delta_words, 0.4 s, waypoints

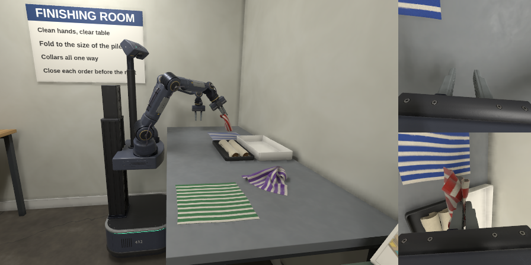R 186 205 1477, 58 81 9, 80 -59 12, 3. L -2 299 1824, 0 100 0, -99 0 -15, 32. Base. Camera 401, 0 22 97, 100 -1 0

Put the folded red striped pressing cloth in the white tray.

R right 139 down 5 near 78 tipaway 1 tipright 7 open 2 L right 0 B500500500
